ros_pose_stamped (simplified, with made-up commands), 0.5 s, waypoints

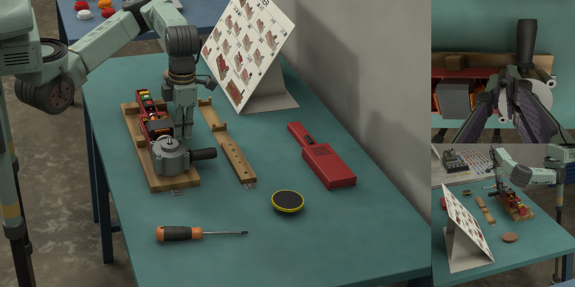R 533 -169 102, 0 0 -100, 0 -100 0, 8. Base. Camera 178 -1494 974, 26 79 -55, 95 -30 3
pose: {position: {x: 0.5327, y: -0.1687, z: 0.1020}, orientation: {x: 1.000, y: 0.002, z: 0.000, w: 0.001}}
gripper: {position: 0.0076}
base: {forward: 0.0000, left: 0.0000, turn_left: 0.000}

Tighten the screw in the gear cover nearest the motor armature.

pose: {position: {x: 0.5299, y: -0.1731, z: 0.1009}, orientation: {x: 0.873, y: -0.487, z: 0.000, w: 0.001}}
gripper: {position: 0.0000}
